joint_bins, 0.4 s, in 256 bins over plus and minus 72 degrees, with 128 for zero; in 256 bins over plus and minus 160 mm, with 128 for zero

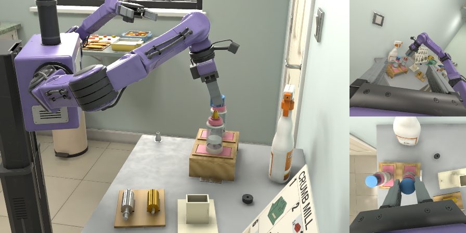R joints 124 62 76 101 59 111 9, 540 -319 242, 31 -5 -95, -15 -99 1, 34. L joints 158 99 60 141 125 41 -16, 368 146 403, 45 -89 -7, -86 -46 21, 94. Torso joints 753. Base. Camera 264 -1373 662, 13 91 -40, 99 -15 0

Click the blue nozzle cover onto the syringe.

127 129 128 129 128 127 129 74 128 128 128 128 128 128 128 255 128 128 128 128
